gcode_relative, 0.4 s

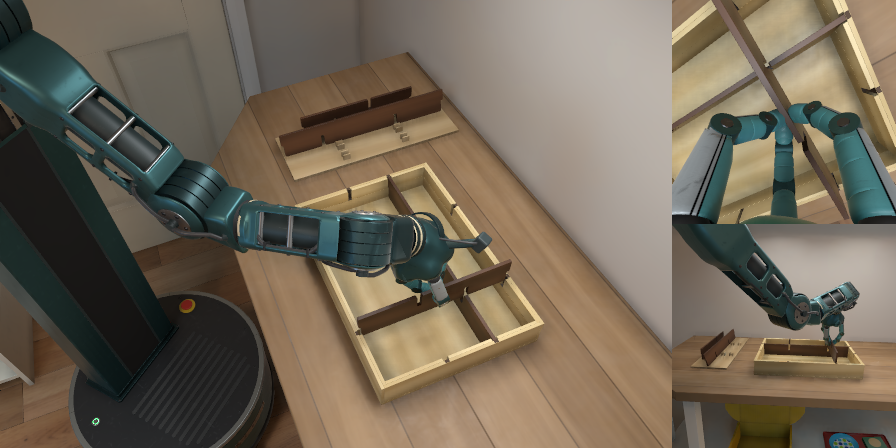R 660 144 97, 23 16 -96, -18 -96 -20, 0, tips 0 -5 149, 11 7 152, -6 3 151. Base. Camera 790 -342 846, -34 55 -76, 88 47 -6

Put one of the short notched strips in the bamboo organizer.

G91 G1 X0.4 Y0.9 Z-8.3 A-0.7 B0.4 C0.0 S38.4
